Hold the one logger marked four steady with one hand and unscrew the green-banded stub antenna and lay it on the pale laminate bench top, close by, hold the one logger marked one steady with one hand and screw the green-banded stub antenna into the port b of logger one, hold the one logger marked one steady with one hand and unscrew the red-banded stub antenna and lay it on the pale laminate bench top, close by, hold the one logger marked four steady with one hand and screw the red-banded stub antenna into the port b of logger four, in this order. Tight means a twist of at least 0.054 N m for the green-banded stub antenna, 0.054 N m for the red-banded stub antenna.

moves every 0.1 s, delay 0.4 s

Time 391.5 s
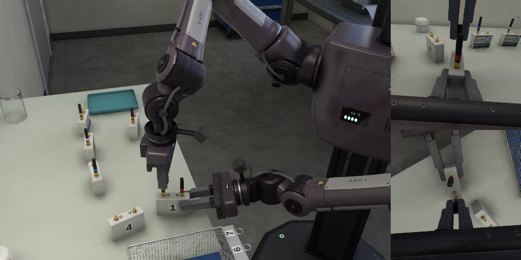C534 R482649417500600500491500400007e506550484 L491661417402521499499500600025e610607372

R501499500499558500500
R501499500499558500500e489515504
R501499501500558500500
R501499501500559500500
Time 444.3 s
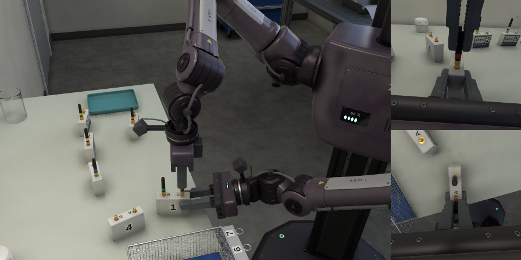C534 R493648417500600500484500599007e505551487 L492661417402521499499500600025e610607372

R502499501500443500500e499502498
R501499501500444500500e499501498
R501499501501444500500e500499497
R501499501501443500500e499501497
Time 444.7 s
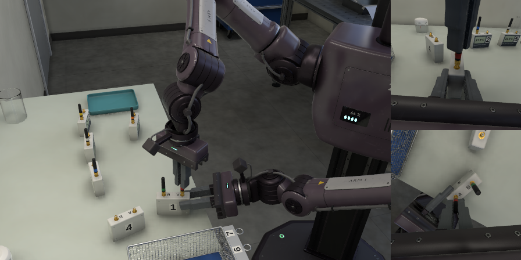C534 R493648417500600500414500551007e505551487 L492661417402521499499500600025e610607372

R502499501500443500500
R502499501500443500500e499500498
R502498501500443500500e499500497
R501498501501448500500
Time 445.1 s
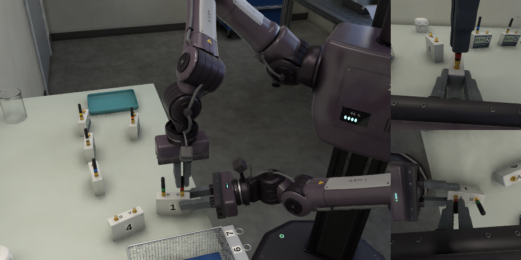C534 R493648417500600500405500467007e505551487 L491661417402521499499500600025e610607372

R501497501501468501500
R501496501500489500500
R501494501500498500500
R501494500
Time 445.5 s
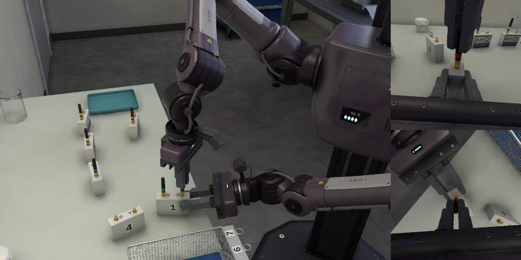C534 R493648417500600500474500403007e506550487 L491661417402521499499500600025e610607372

hold
R501498500
hold
hold
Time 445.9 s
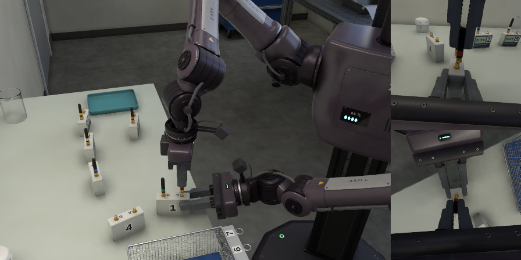C534 R493647417500600500493500400007e507549487 L491661417402521499499500600025e610607372

R499498506495508499507
R496498512491516498500
R494498515489519497500
R493498514488520496500e490533544
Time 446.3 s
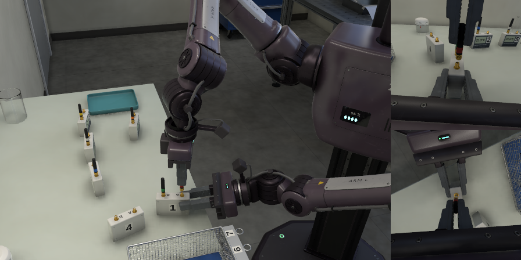C534 R493646417500600500493500400007e507548487 L491661417402521499499500600025e610607372

R494497514489520496500
R494498514489519496507e501531540
R494498514489519494500e512515536
R495498514489520492500e522499532
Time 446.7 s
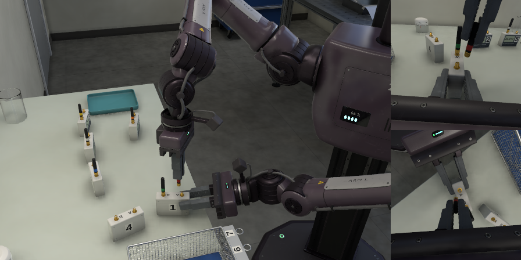C534 R490646423502599483466485407008e503560506 L491661417402521499499500600025e610607372

R494497515489520492500e528490529
R492500517487522490500e532486526
R490508521484526485500e534484523
R488515525482529481500e530493521
